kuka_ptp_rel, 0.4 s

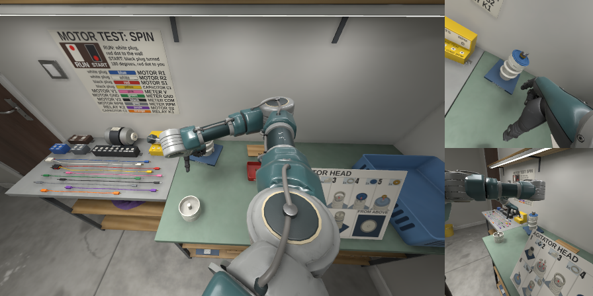R joints 77 71 -90 122 49 -104 124, 443 -346 197, 0 -1 -100, 28 -96 1, 70, tips 15 -11 123, 15 105 124, 6 43 74, -10 40 66, -22 39 59. Torso joints 768. Base. Head -55 45. Camera 99 -72 692, 40 -58 -71, -82 -57 0

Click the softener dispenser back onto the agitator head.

PTP_REL {A1 -4.63, A2 -6.41, A3 -5.72, A4 9.42, A5 -6.78, A6 -1.83, A7 8.37}
GRIP(70.0)
